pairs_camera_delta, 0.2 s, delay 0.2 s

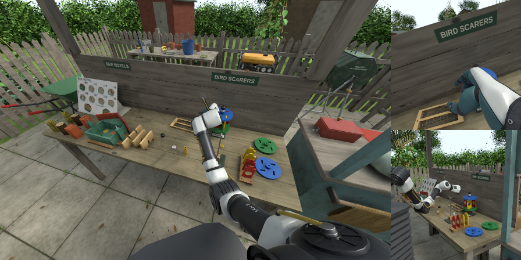R 53 -119 786, -49 -1 87, 75 -52 41, 29, tips 15 17 124, 15 77 126, 6 43 74, -10 40 66, -21 39 60. Base. Camera 689, 0 -73 -68

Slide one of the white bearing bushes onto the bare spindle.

position x=-8 y=+93 z=+52 rotation rx=-12.7 ry=+4.5 rz=-5.2 grip=+1 thumb thumb_x=+0 thumb_y=+0 thumb_z=+0 index index_x=+0 index_y=+0 index_z=+0 middle middle_x=+1 middle_y=+0 middle_z=+0 ring ring_x=+0 ring_y=-1 ring_z=+0 little little_x=+0 little_y=+0 little_z=+0 | base forward=+0 left=+0 turn_left=+0.0
